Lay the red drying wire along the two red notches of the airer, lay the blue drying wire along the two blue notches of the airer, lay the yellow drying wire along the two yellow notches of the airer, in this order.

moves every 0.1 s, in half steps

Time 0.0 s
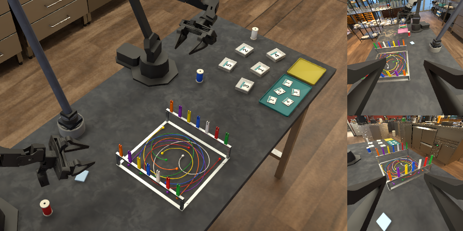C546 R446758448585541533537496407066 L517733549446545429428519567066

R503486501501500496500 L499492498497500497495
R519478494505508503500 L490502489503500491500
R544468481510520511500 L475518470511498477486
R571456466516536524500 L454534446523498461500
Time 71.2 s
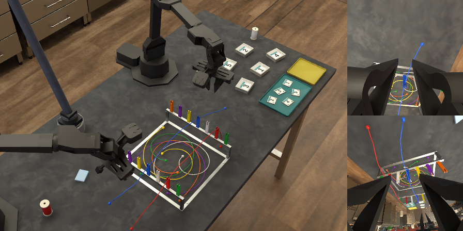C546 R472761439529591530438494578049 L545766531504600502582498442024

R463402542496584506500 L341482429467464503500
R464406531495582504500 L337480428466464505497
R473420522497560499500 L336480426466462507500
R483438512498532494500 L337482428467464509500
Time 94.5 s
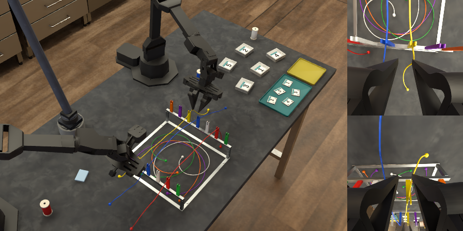C546 R475783453521594528420500560023 L532781521484596478423502564024

R511464509505500490504 L499480492495500497503
R511458501503502491500 L505474496
R506446492501502491500 L509464501496498495500
R501412485 L514440504
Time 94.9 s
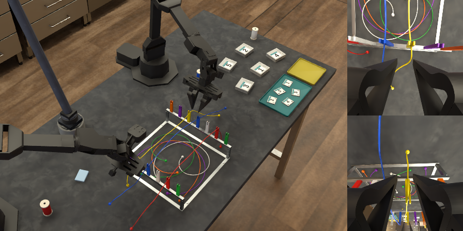C546 R475782453521594528420500560027 L531780522484596479423501564027

R497374480 L518412504
R497356480 L517396507
R496358482 L515396508
R498388488501502491500 L510416505
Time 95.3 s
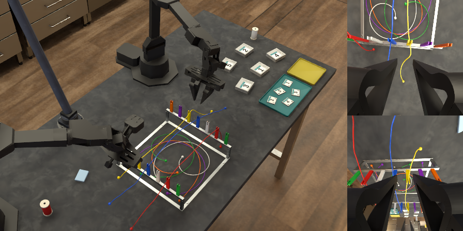C546 R473767451521594528420500560027 L533769523484596479423501564027

L509438501
R503444495
R505456496
hold
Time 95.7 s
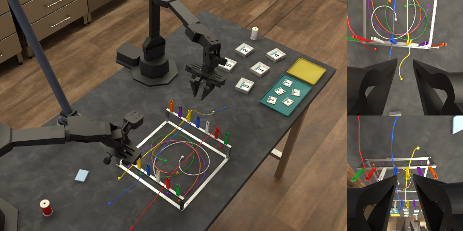C546 R473764450520594527420500560027 L533767524484597479423501564027

hold
hold
hold
hold
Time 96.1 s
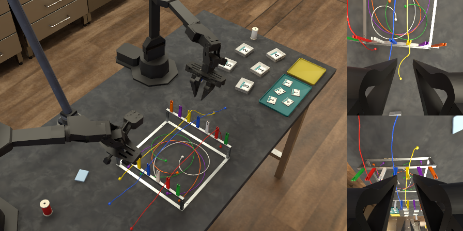C546 R473764450520594527420500560027 L533767524484597479423501564027

hold
hold
hold
hold
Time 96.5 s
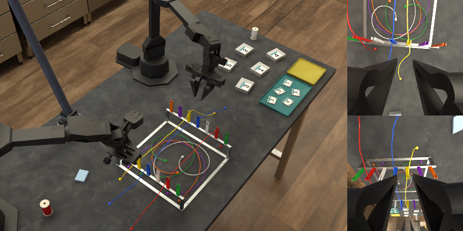C546 R473764450520594527420500560027 L533767524484597479423501564027

R481448494496502489513 L491456516491498486513
R456436489490502489526 L478440535492498475526
R432424485483502487500 L466428556489498468500
R422422486481502487528 L460424564490498465539
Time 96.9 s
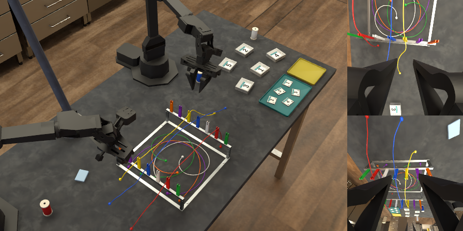C546 R469759448523595522421505561047 L531761528493597477423509563028

R419422485480502485500 L464424569490498465500
R425426483481504487500 L469428570493496466500
R445442487487502487500 L477446552494498475500
R466460492
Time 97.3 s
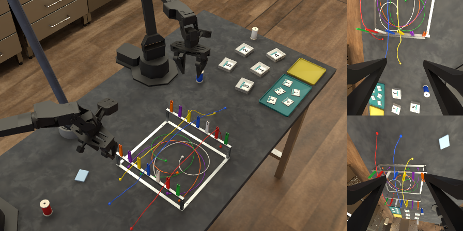C546 R457750446528595512423515561066 L525751539510596475424524561066

R484474497
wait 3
R494480502501500496500
hold
hold
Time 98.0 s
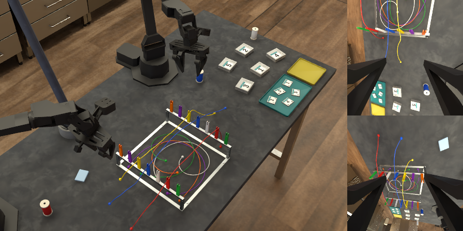C546 R456750445528595510423516561066 L525751539512596475425525561066

hold
hold
hold
hold
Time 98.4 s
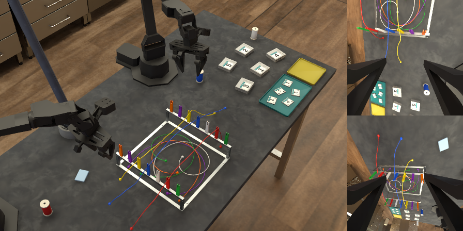C546 R456750445528596510423516561066 L525751539512596475425525561066

hold
hold
hold
hold
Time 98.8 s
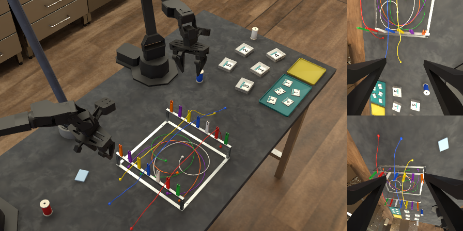C546 R456750445528596510423516561066 L525751539512596475425525561066

done
